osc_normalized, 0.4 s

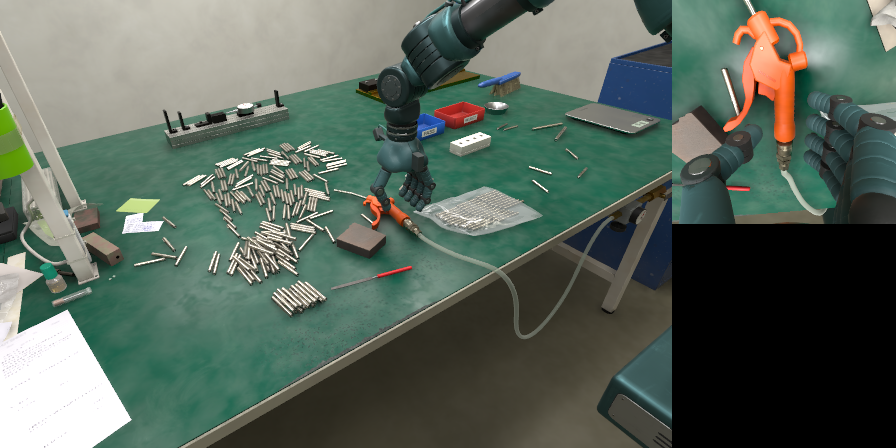R 633 154 53, 0 0 -100, -14 -99 0, 42, tips 0 -31 144, 35 29 146, 12 29 147, -12 29 147, -35 29 147. Camera 54 648 513, 72 -41 -56, -53 -85 -5

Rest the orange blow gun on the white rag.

[-0.012, 0.000, -0.165, 0.000, 0.000, 0.000, 0.33, 0.000, 0.000, 0.000, 0.000, 0.000, 0.000, 0.000, 0.000, 0.000, 0.000, 0.000, 0.000, 0.000, 0.000, 0.000]
